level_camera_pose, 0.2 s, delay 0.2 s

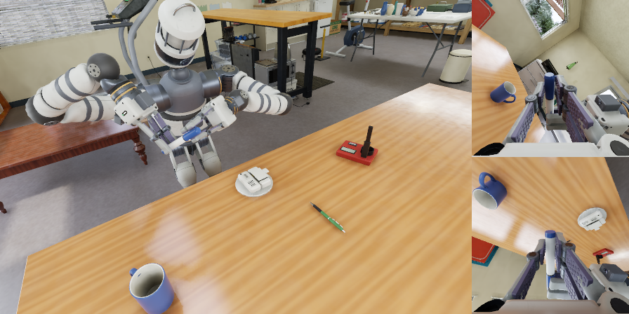R -212 325 522, 50 84 -24, 30 9 95, 16. L -134 288 515, -47 -6 -88, -45 -84 30, 19. Camera 1360, -6 59 81, 99 10 0
R447581380550584476530509595016 L467572379453494412455416530019

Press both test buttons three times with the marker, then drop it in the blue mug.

R447581380550583476530509595000 L467572379453494412455416530054
